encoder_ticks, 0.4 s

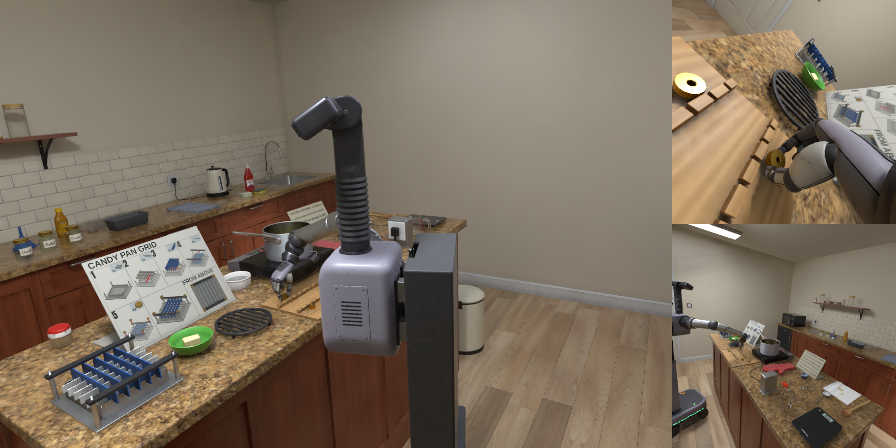R joints 116 73 31 56 -24 -70 -102, 439 -477 28, 0 0 -100, 48 88 0, 9, tips 13 23 104, 13 53 105, 6 37 57, -8 34 51. Torso joints 826. Base. Camera -177 873 657, 28 -93 -26, -96 -27 -8
3364,2879,2404,2689,1778,1254,883,9,13,23,104,13,53,105,6,37,57,-8,34,51,826,0,0,2048

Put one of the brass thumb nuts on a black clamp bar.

3550,2913,2379,2731,1662,1175,991,0,14,36,101,15,40,101,6,37,54,-8,34,49,826,0,0,2048
